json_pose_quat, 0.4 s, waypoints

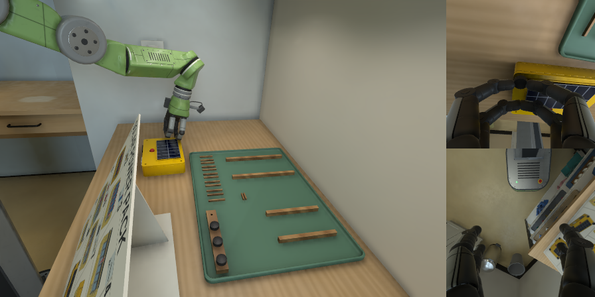R 377 -91 1057, 0 0 -100, 0 100 0, 126, tips 18 -74 147, 18 74 147, -18 74 147, -18 -74 147. L 102 620 850, -13 -25 -96, 88 -47 0, 15, tips 18 15 131, 18 -16 131, -18 -6 131, -18 5 131. Base. Camera 744 175 1237, -58 65 -49, 73 68 5
{"right": {"position": [0.377, -0.091, 1.057], "rotation": [0.001, 0.000, -1.000, 0.000], "gripper": 0.126, "thumb": [0.018, -0.074, 0.147], "index": [0.018, 0.074, 0.147], "middle": [-0.018, 0.074, 0.147], "ring": [-0.018, -0.074, 0.147]}, "left": {"position": [0.102, 0.620, 0.850], "rotation": [0.076, 0.848, 0.509, -0.123], "gripper": 0.015, "thumb": [0.018, 0.015, 0.131], "index": [0.018, -0.016, 0.131], "middle": [-0.018, -0.006, 0.131], "ring": [-0.018, 0.005, 0.131]}, "base": [0.000, 0.000, 0.000]}

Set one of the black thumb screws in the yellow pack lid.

{"right": {"rotation": [0.000, 0.000, -1.000, 0.000]}, "left": {"position": [0.098, 0.623, 0.850], "rotation": [0.064, 0.894, 0.423, -0.130], "gripper": 0.000, "thumb": [0.018, 0.007, 0.126], "index": [0.018, -0.003, 0.124], "middle": [-0.018, 0.006, 0.124], "ring": [-0.018, -0.006, 0.124]}, "base": [0.000, -0.001, -0.001]}
